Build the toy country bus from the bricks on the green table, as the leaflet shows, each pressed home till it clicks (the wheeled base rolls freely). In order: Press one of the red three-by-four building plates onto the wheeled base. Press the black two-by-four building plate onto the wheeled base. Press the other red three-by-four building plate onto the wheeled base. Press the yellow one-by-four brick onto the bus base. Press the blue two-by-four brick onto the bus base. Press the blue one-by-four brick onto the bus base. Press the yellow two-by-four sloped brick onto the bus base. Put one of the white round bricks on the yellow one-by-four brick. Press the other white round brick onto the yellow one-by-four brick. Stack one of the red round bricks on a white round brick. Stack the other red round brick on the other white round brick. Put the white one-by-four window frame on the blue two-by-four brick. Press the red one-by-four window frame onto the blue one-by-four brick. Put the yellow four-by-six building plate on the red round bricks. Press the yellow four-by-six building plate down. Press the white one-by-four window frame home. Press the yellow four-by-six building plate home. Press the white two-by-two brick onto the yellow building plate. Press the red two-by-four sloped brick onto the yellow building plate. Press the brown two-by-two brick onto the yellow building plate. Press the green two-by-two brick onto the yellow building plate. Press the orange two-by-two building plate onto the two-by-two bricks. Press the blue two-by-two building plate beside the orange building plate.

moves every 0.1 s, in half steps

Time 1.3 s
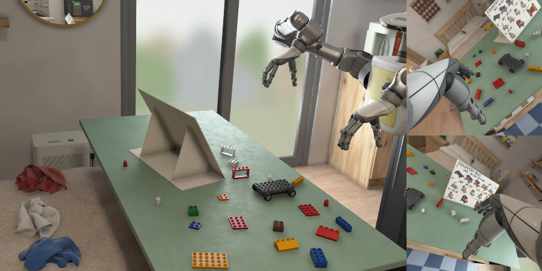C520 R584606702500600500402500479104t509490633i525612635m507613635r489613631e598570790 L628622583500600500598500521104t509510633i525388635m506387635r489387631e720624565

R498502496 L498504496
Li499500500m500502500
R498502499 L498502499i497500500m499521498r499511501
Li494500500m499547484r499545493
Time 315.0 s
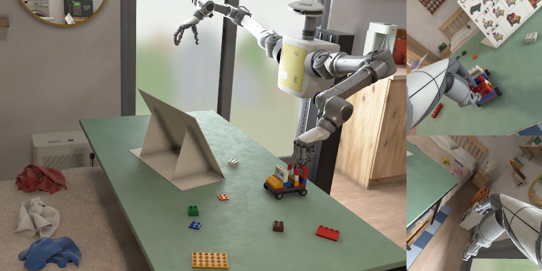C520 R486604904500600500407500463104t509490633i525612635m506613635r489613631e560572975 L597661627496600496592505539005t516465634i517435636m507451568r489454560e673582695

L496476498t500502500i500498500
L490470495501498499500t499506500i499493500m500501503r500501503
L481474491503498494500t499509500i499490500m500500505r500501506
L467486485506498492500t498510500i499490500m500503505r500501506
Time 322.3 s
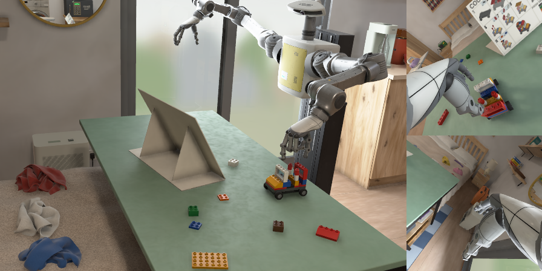C520 R486604904500600500407500463104t509490633i525612635m506613635r489613631e560572975 L588650622498600499591502542047t512493634i516405635m507453580r489457571e665585692

Lt497515500i500488500
Lt498512498i500490498
hold
hold
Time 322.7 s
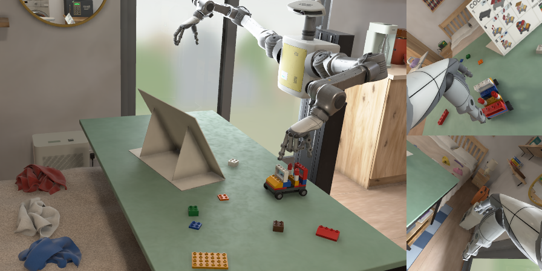C520 R486604904500600500407500463104t509490633i525612635m506613635r489613631e560572975 L588650622498600499591502542072t509509633i516389635m507453580r489457571e665585692

hold
hold
B500502499
B499507496
B498515492
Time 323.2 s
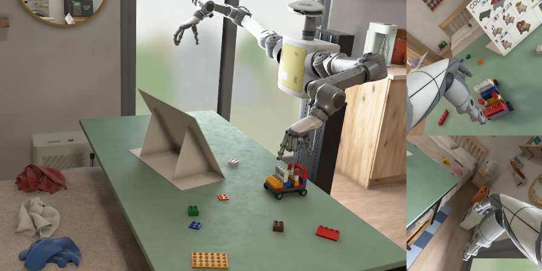C520 R487604904500600500407500463104t509490633i525612635m506613635r489613631e561572975 L587650622498600499591502541073t509510633i516388634m507453580r489457571e665585691

B498523487
B498531483
B497538480
B497545477
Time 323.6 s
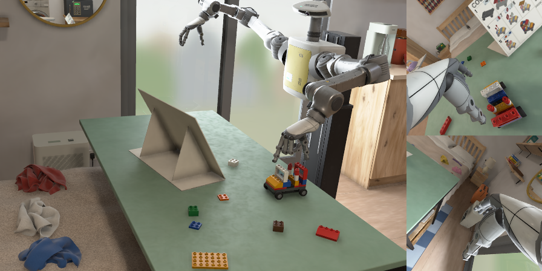C520 R495604901500600500405500468104t509490633i525612635m506613635r489613631e573572967 L582650613498600499593502537073t509510633i516388634m507453580r489457571e663585679

B497550473
B496556470
B496561467
B496565465
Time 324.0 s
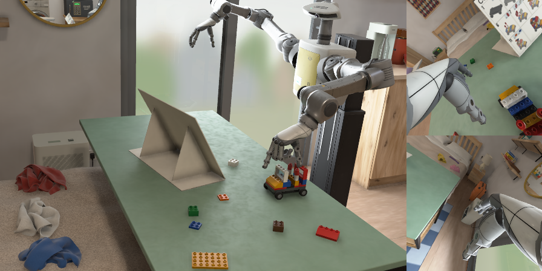C520 R510604892500600500403500476104t509490633i525612635m506613635r489613631e593572952 L572650599498600499596502529073t509510633i516388634m507453580r489457571e658585657

B496568463
B495571462
B495572461
B496573460
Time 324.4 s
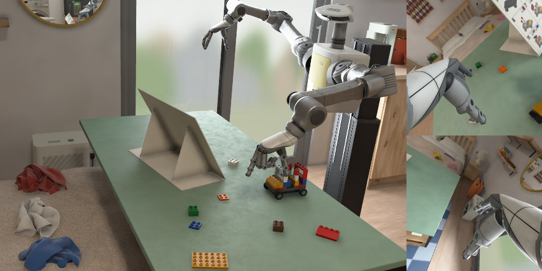C520 R528604879500600500401500487104t509490633i525612635m506613635r489613631e617572930 L557650581498600500598502518073t509510633i516388634m507453580r489457571e649585630

B496573460
B496572462
B496570463
B496568463
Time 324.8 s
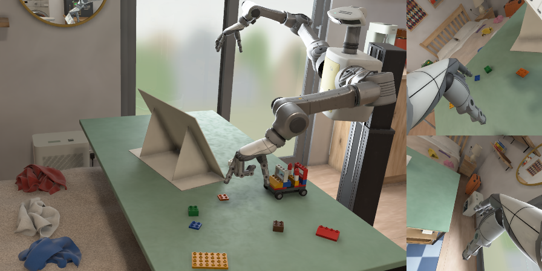C520 R545604864500600500400500499104t509490633i525612635m506613635r489613631e639572904 L539650565498600500600502506073t509510633i516388634m507453580r489457571e636585603

B496564465
B496560468
B496555470
B496549473
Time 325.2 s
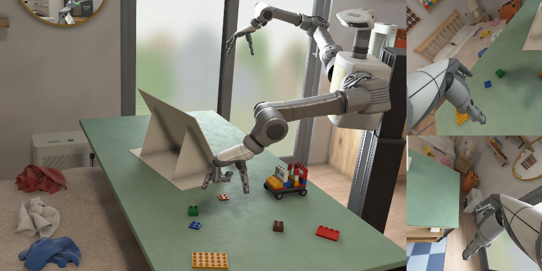C520 R556604852500600500400500507104t509490633i525612635m506613635r489613631e655572881 L524650554498600500600502498073t509510633i516388634m507453580r489457571e622585581

B497544476
B497537480
B498530484
B498522488
